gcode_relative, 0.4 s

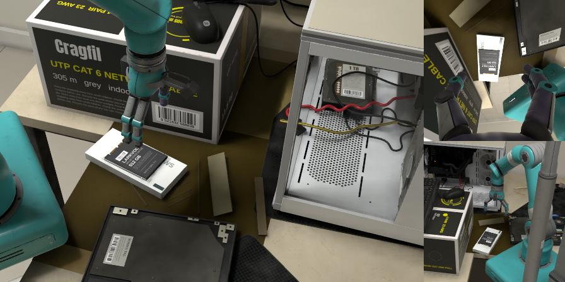R 362 -18 168, -2 3 -100, -80 -59 0, 91, tips 0 -53 122, 10 52 123, -10 52 123. Camera 108 -675 846, 34 60 -72, 88 -48 2

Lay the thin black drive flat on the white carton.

G91 G1 X9.7 Y-29.6 Z33.6 A0.1 B0.1 C3.0 S90.4
